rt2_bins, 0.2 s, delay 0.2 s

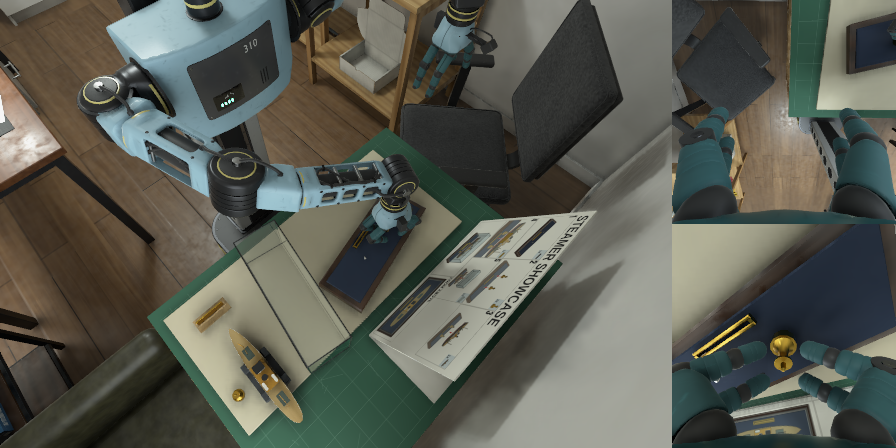R 517 77 859, 10 -4 -99, 34 94 0, 28, tips 19 -23 109, 19 22 109, -19 22 109, -19 -22 109. L 378 366 1084, 0 0 -100, 0 -100 0, 112, tips 19 66 131, 19 -66 131, -19 -66 131, -19 66 131. Base. Camera 702 -278 1687, -32 30 -90, 69 72 0

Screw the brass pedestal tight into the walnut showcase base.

0 125 134 128 128 129 216 190 128 128 128 128 128 128 128 128 128 128 128 128 128 128 128 128 128 128 0 128 128 128 128 128 128 128 128 128 128 128 128 128 128 128
